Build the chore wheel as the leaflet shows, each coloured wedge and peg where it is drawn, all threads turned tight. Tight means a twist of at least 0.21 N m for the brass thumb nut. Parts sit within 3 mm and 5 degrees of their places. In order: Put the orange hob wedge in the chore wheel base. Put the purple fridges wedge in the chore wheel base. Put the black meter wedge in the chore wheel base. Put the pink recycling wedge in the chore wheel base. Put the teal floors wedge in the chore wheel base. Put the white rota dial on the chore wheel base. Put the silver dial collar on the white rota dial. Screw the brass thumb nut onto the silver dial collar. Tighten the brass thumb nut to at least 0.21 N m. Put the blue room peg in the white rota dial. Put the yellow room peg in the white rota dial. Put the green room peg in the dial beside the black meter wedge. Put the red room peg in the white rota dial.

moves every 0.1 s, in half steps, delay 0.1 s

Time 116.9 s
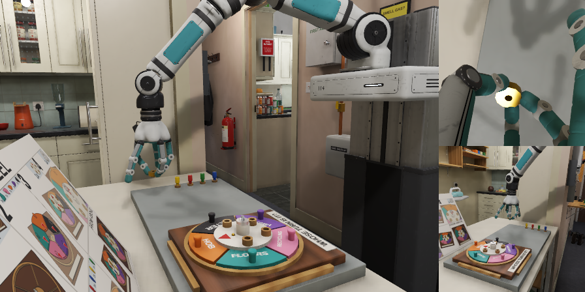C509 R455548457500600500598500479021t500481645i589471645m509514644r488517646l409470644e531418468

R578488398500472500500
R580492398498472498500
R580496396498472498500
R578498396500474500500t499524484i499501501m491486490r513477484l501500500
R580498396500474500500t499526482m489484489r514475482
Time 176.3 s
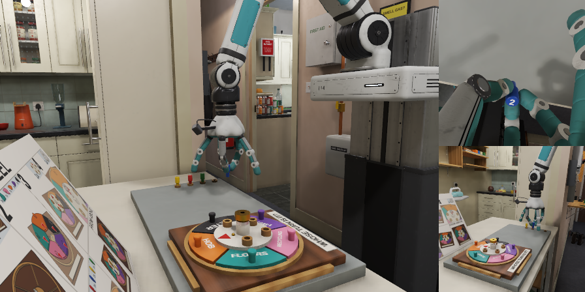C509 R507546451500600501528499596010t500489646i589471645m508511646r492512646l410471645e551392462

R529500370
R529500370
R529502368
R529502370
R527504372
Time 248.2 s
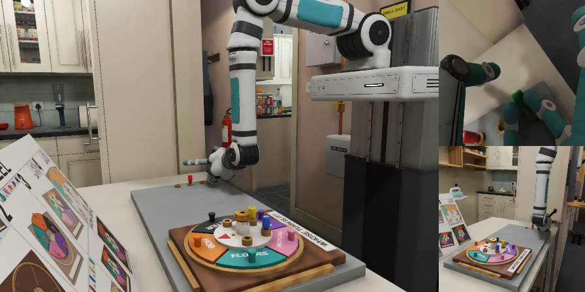C509 R495559504463537585515593466036t500466647i593470643m514517647r486518647l402468641e528434454

Ri518494487
hold
hold
R504486494m500501500
R508472486
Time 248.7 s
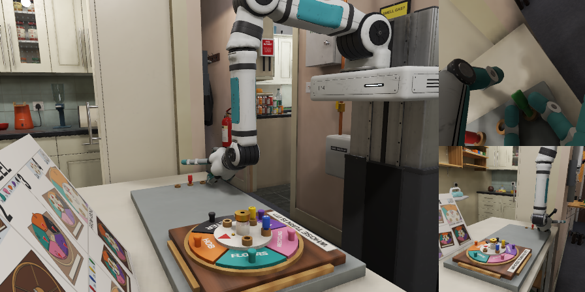C509 R495559504463537585515593466040t500472647i612464630m517522647r483523647l395466636e528434454

R508468484494500498500
R506470490486500494500
R502480500474500488500
R498488508460500484500
R498492514450502480500
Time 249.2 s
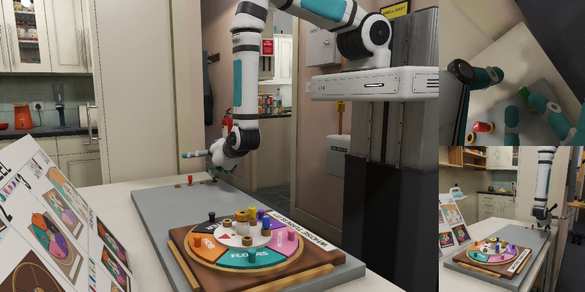C509 R497553501465548580519588456041t500472647i612464629m517523647r483523647l395465636e532421455

R498494514444500476500
R498496510446500476500
R498498508450500478500
R496500508454500482500
R496500508464500486500
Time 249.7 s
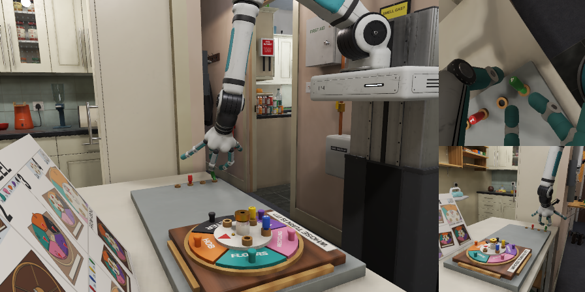C509 R496553503480586548534552422041t500472647i612464629m517523647r483523647l395465636e539402475

R498500508476500490500
R498500508480500492500
R500500508480500492500
R500500508480500492500
R500500508480500490500
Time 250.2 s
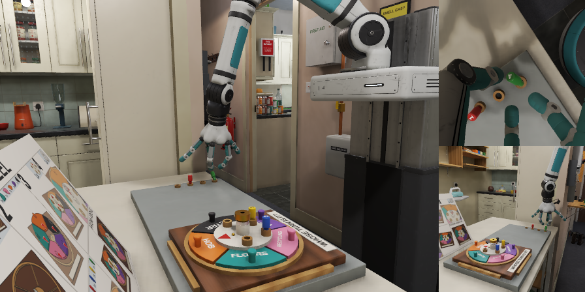C509 R496554504490596524538527411041t500472647i612464629m517523647r483523647l395465636e542399485

R500502510480500490500
R498502510478500492500
R498502510476500490500
R498502510474498490500
R496502510474498490500
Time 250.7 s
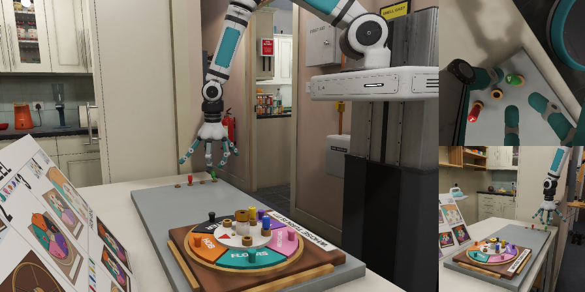C509 R495554506498600505539505408041t500472647i612464629m517523647r483523647l395465636e542401493

R496502512472500488500
R496504514464500484500
R494504516460500484500
R496504514462500486500
R498504512466500488500
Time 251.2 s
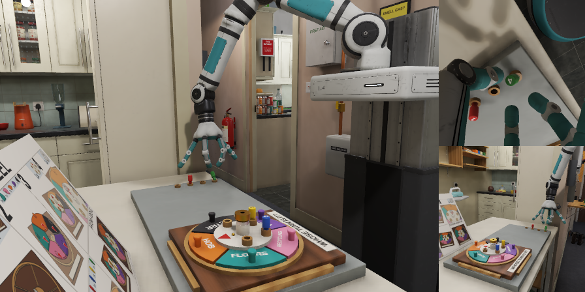C509 R493556509511596475538472412041t500472647i612464629m517523647r483523647l395465636e539410505

R498504508472500490500
R500502506480500492500
R502500502490500496500
hold
hold
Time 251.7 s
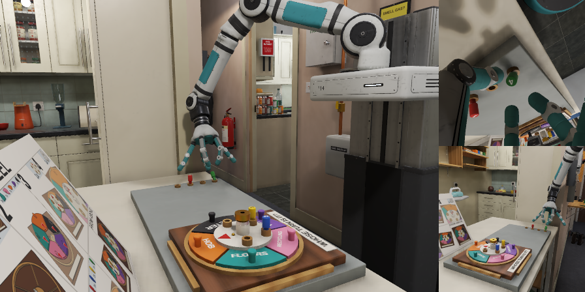C509 R493556510520587454534450421041t500472647i612464629m517523647r483523647l395465636e536421513

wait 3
R502498498
hold
hold
R504502498494500496500t500502500m499499500r501498500l493498493
R504508500486500494500t500505500m497496500r503496500
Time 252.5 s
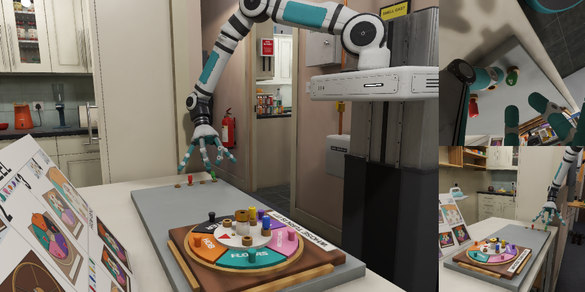C509 R493556510520586454534450421041t500472647i612464629m517523647r483523647l395465636e536421513

R502514502480500492500t500504498i500500501m498497498r503496498l493498494
R502516500480500492500t500513494i498501502m493490495r508489494l497499497
R506516494488500496500t500501500i501500500m499498500r501499500l495499496
R508514488t500504499i499500501m498497499r503497499l498500498
R508512486t500509496i495501504m495493497r505493497l503501503
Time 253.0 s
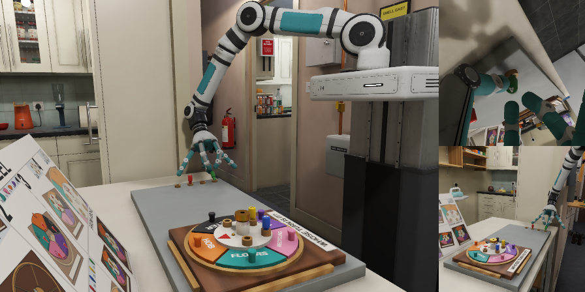C509 R493561509525578442531437429024t500480644i612464630m512517645r488516645l389464631e534431517

R506510490t500498501i500499500m501502501r499502501l499499499
R504508492t500494503i501500499r497504502
R504506494m504506504
Rm502503502
Rl499500499
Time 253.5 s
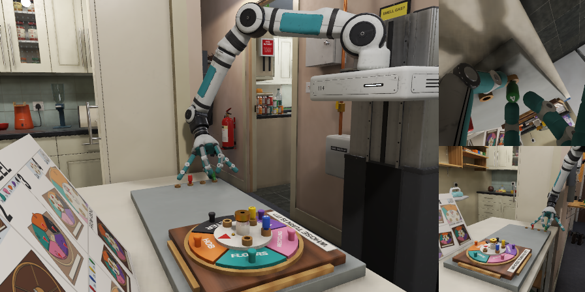C509 R494563507525578442531437429029t500477646i612464630m513518646r487518646l388463630e533433516

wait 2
Rt500503500m498497500r501498500
Rt500505500m497496500r502497500
Rm497496500
Rt500505500m497496500r502497500
Rt500505500m497496500r502497500
Rt500505500m497496500r502497500
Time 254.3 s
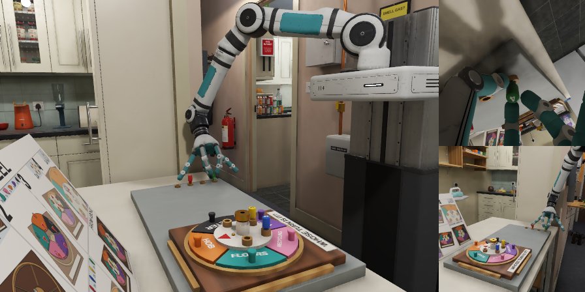C509 R494563507525578442531437429022t500482646i612464629m511515647r489516646l389464631e533433516

Rt500505500m497495500r503497500
Rt500505500m497495500r503497500
Rt500503500m498497499r503496500
Rt500502498m498497498r501498499
Rt500506496i497501502m496495496r503496497l501500500
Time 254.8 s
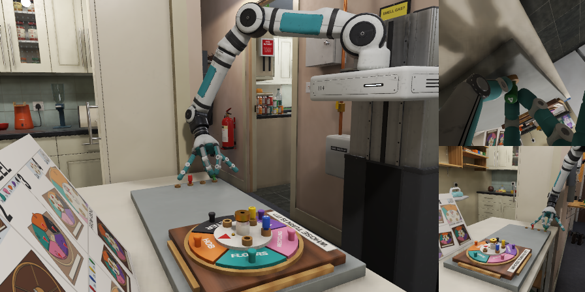C509 R494563507525578442531437429012t500487648i612464629m508511648r491513647l389464631e533432516

Rt500510494i494502505m494492494r504494495l504501503
Rt500510494i494502505r505494495l506502505
Ri494502505l505502504
Ri494502505l503501503
Ri494502504l502501501
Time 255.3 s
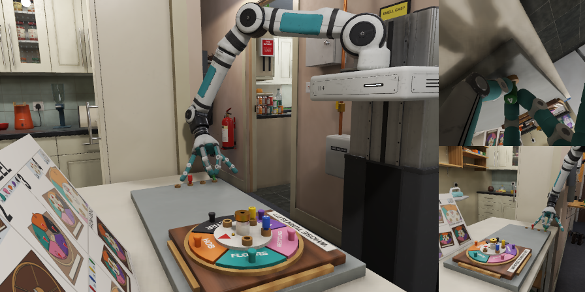C509 R494563507525578442531437429010t500488646i606466634m507510647r491512646l398467638e533433516

Rt500509495i494502504l501500500
Ri493502504l502501501
Ri493502504l505502503
Ri493502504l506502504
hold
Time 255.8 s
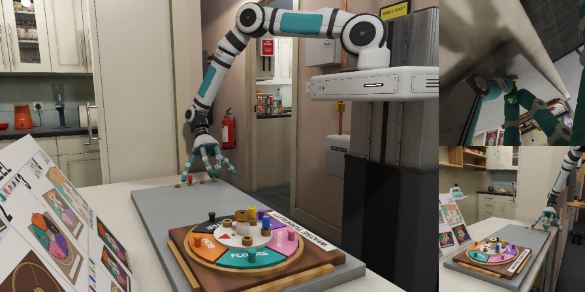C509 R494563507525578442531437429010t500488646i597469641m507510647r491512646l401468640e533433516

R502498498502500500500i495502503l504501502
R504496496508500504500
R504494494514500506500
R506494494518500508500i498501501l502501501
R506494492524500510500
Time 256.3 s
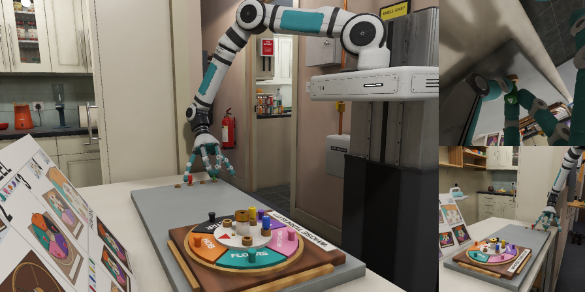C509 R494563506523581447532442425010t500488646i590471644m507510647r491512646l408470644e534429515

R506492490528500512500
R506492488530500514500
R508492486534500514500
R508494486534500514500
R508496488532500512500
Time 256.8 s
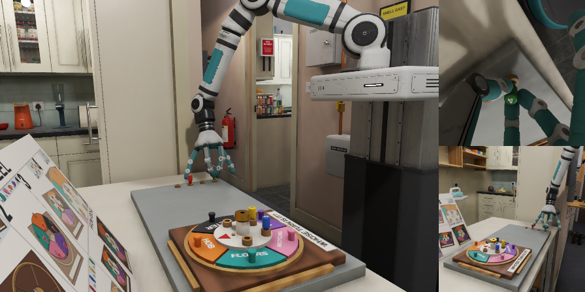C509 R495562505512595470537468413010t500488646i589471645m507510647r491512646l409471645e536415506

R508496488528500512500
R506496490524500510500
R506498492520500508500
R504500494516500506500
R502500494512500504500
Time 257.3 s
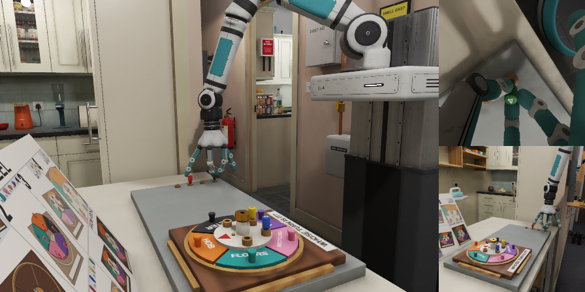C509 R496562503502600495539494408010t500488646i589471645m507510647r491512646l409471645e538407496

hold
hold
hold
R502482500
R502462496
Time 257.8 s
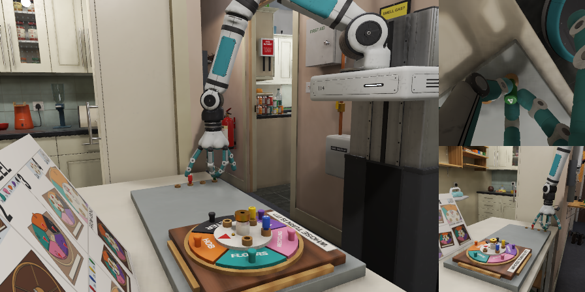C509 R496562502500600500540500408010t500488646i589471645m507510647r491512646l409471645e538407493

R504444478500508500500
R506436454500518500500
R508444420500532500500
R510458394500542500500
R511470380500546500500
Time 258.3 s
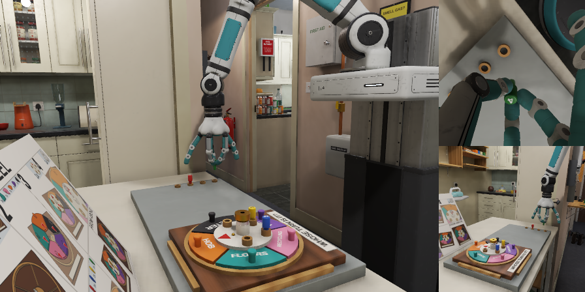C509 R497548492500600500526500403010t500488646i589471645m507510647r491512646l409471645e545396486

R511478376498548500500
R511486374498550500500
R511492374498550500500
R511494376498548500500
R511496376498548500500
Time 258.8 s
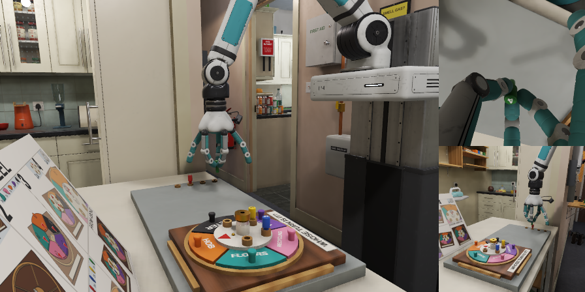C509 R500543458500600501481501402010t500488646i589471645m507510647r491512646l409471645e549392467

R509500374498550500500
R509502374498550500500
R511502376498550500500
R511504378498550500500
R509508380498548500500
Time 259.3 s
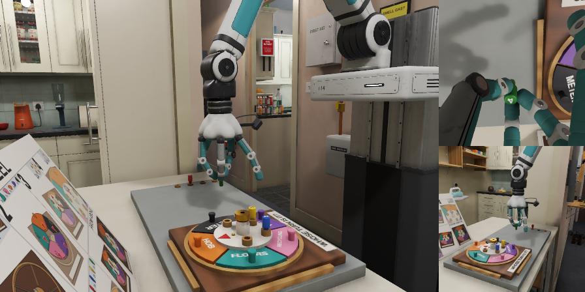C509 R502543423500600501438501422010t500488646i589471645m507510647r491512646l409471645e552395448

R509510388498544500500
R506512406496538500500
R504514426496530500500
R504516452498520500500
R504516474498512500500
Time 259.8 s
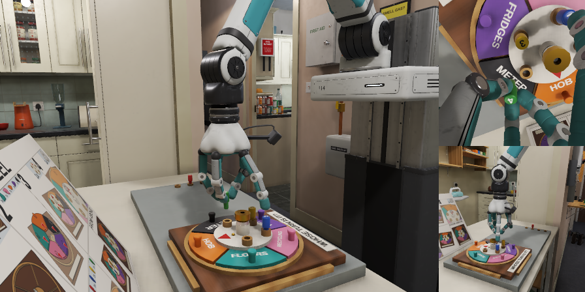C509 R504547394500600501413500451010t500488646i589471645m507510647r491512646l409471645e554404433

R502510490
hold
R500498502
Rm494493495r504493496l501500500
hold
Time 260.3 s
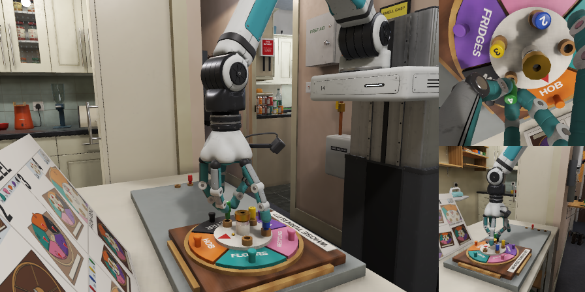C509 R505549390500600500410500456010t500488646i589471645m507510647r491512646l409471645e553406431

hold
R500498504
R500496506
hold
hold
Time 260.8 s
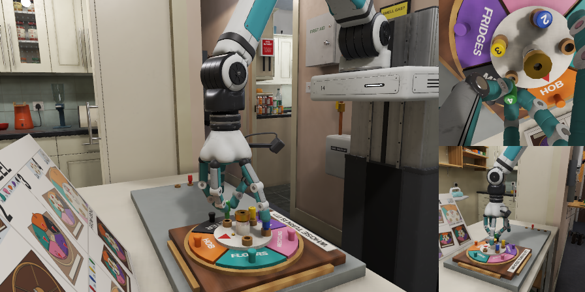C509 R505549390500600500410500455010t500488646i589471645m507510647r491512646l410471645e553406431

hold
R500502502
R500506502
R500508502
R500510502
R502510502
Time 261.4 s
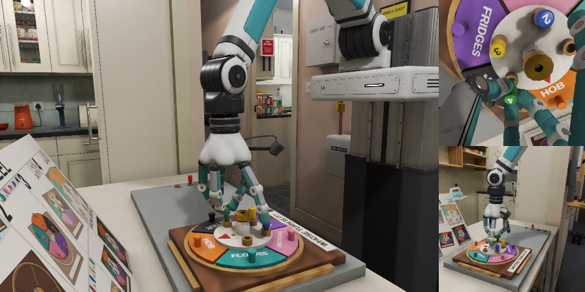C509 R504551390500600500410500455010t500488646i589471645m507510647r491512646l410471645e553407431

R502510502
R502508502
R500506502
hold
hold
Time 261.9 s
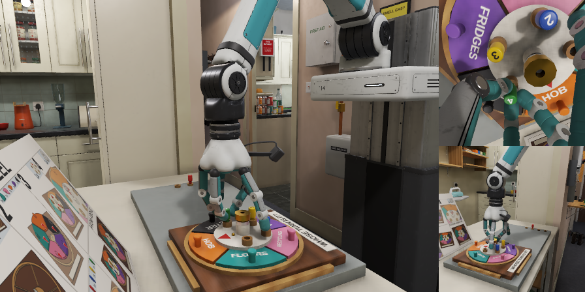C509 R504553390500600500410500455010t500488646i589471645m507510646r491512646l410471645e552409430

Rt500506497m496494497r504495497l501500500
R502498504t500502499m499498499r501498499l501500500
Rt500499500m500501500r500501500l499500500
Rm500501500l499500500
Rt500499500m500501500r499501500
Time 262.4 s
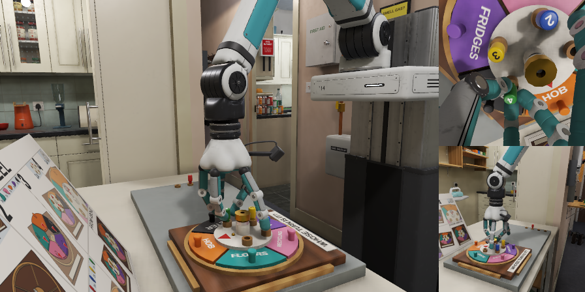C509 R505553390500600500410500455013t500486646i589471645m507511647r490512646l410471645e552409430

Rm501501500
Rt500497500m502502500r498502500
Rt500492499i508497496m505506499r496506500l493498496
Rt500493500i515495491l487496492
Ri516495490l485495491
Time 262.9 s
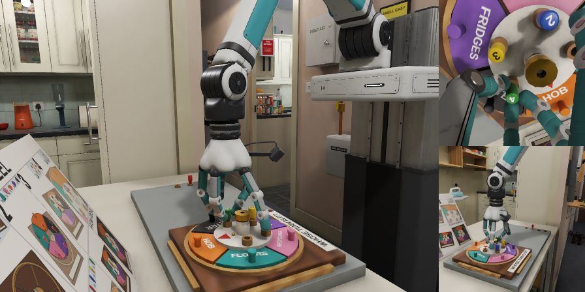C509 R505553390500600500410500455022t500481646i593470643m510514646r488516646l407470643e552409430

R500496502i514495490r500501501l485495490
R500482502t500497500i510496492m502503500r499501500l489496492
R500466504i507497494r500501500l493498494
R494454530t500498500m502502501
R484450566500502500500l497499497
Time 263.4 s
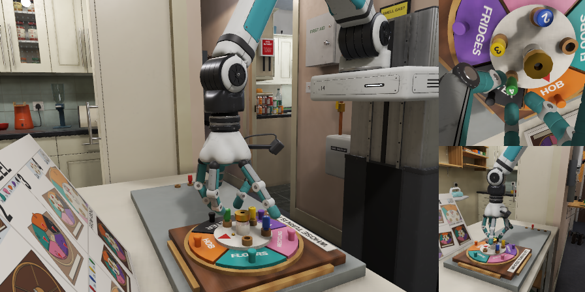C509 R504549391500600500411500455031t500476646i611464631m514519646r486519646l390464632e553407431

R474458600i502500499
R467472622500502500500i501500499
R465484630
R465490632502502500500
R465494632
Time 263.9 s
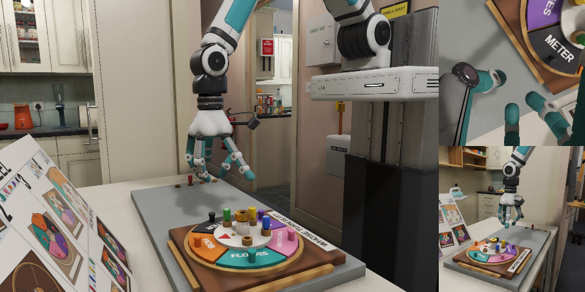C509 R496540421500600499410500457033t500476646i610464632m515520647r486519646l389464631e551397447

R465496632502502500500i502499498
R463498632
R465502632502502500500
R465506630i504499496
R465512630500502500500
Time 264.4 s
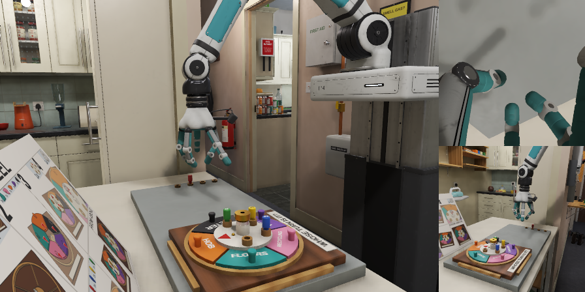C509 R486541457500600500409500458033t500476646i609464632m515520647r486519646l389464631e546395465

R465520628
R467530622502502502500i503499498
R474540600
R480548576502502500500i503499497
R488546546
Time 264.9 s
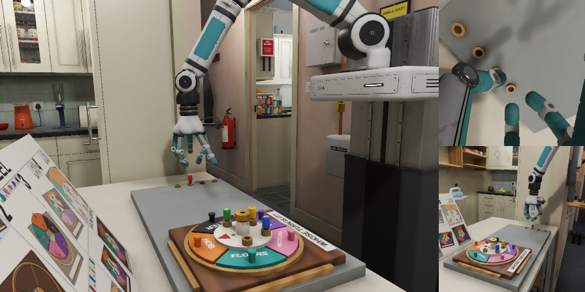C509 R477549488500600499408500460033t500476646i611464631m515520647r486520646l389464631e539403483

R496538520
R500522506
hold
hold
hold
hold
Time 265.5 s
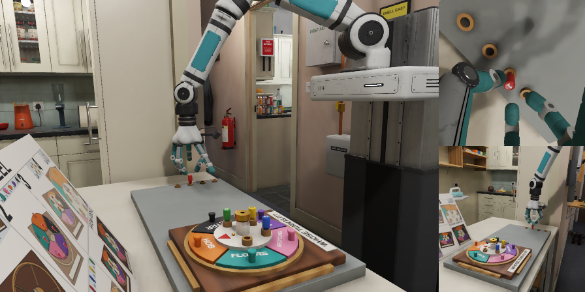C509 R476556493500600500408500460033t500476646i613463629m515520647r486520646l389464631e534410487

R502498498
R504500496
hold
hold
hold
R500510506t500502500m498497499r501498500
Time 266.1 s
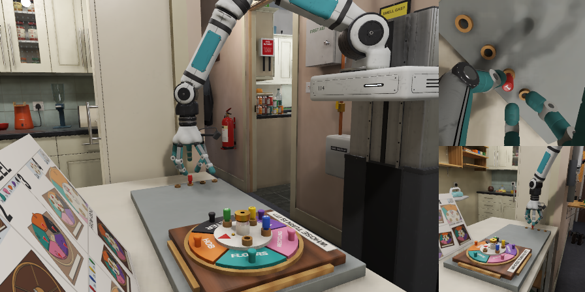C509 R476556492500600500408500460033t500476646i613463629m515520647r486520646l389464631e534410486

R500522510t500505500m497495499r502496500
R500528508m497495500
R502526502t500505500m497496500r503496500
R504514500t500505500m497497500r503496500
R502502500t500505500m497496500r503496500
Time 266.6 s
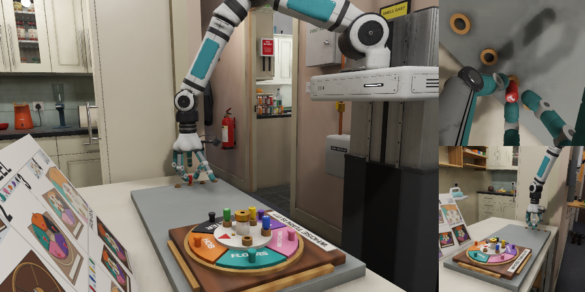C509 R476563493501600500408500460022t500482646i613463629m511515647r488515647l389464631e532415487

Rt500505500m497496500r503496500
Rt500505500m497496500r503496500
Rt500505500m497496500r503496500
Rt500502499m499498499r502498499
Rt500507496i497501503m496494496r504495496l501500500
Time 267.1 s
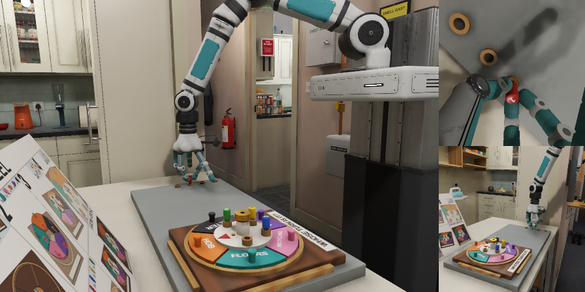C509 R475562494500600500408500460012t500487648i613463629m508512648r491512648l389464631e532415487

Rt500511492i494502505m493491493r507491493l504501503
Rt500513492m492490493r507491493l506502505
Ri494502505m493491493l506502505
R502496500i494502505l504501503
R502480500i494502505
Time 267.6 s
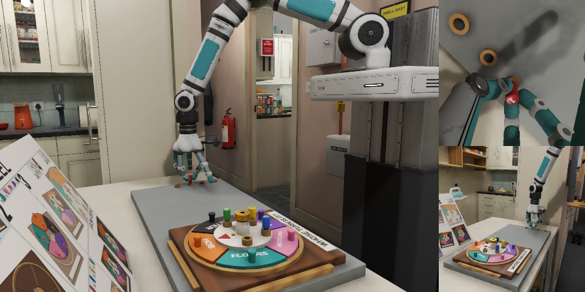C509 R476563493500600500408500460010t500488646i606466635m508510646r492511646l398467638e532415487

R502460500i494502504l501501501
R502434500i494502504
R504412496i494502504
R512406468i493502504l500499500
R520418436
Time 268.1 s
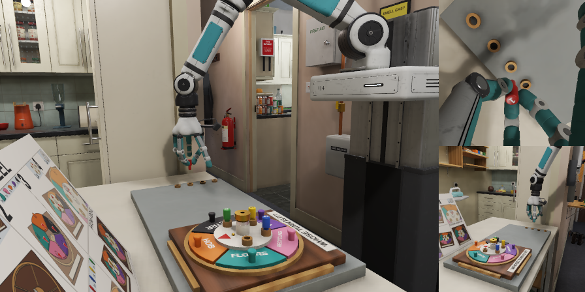C509 R476546492500600500408500460010t500488646i597468641m508510646r492511646l400468640e537405486

R528452404
R537484384i497501501
R539498376i497501501m493492494l500501500
R539498376
R541498376i498501501
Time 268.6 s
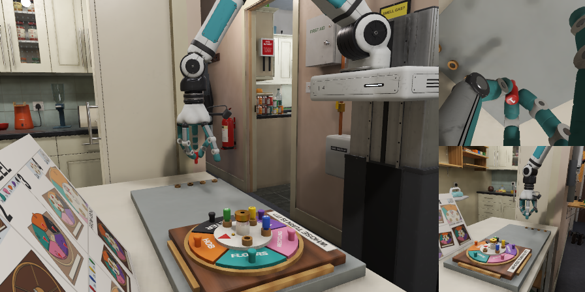C509 R485538463500600501408500460010t500488646i591470644m508511646r492511646l401467640e546395472

R541498376l501500501
R539498376l503501501
R537498376
R537498378
R539498378l505501502
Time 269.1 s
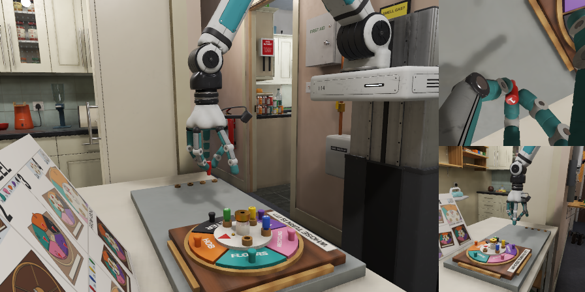C509 R495538428500600501408500460010t500488646i589471645m508511646r492511646l404469642e551394455

R539500378498500500500l506502503
R539500378
R539498378
R539498378
R537502382
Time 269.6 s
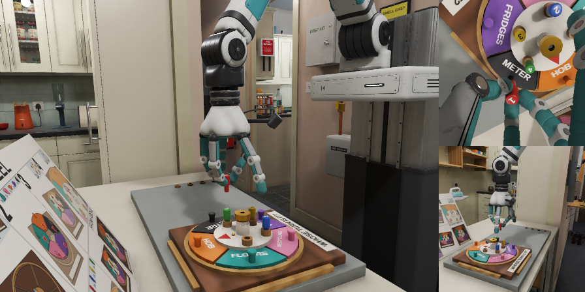C509 R506538394500600501408500460010t500488646i589471645m508511646r492511646l409471644e557397437

R535508390
R526528420
R516550454
R506550480
R502536496
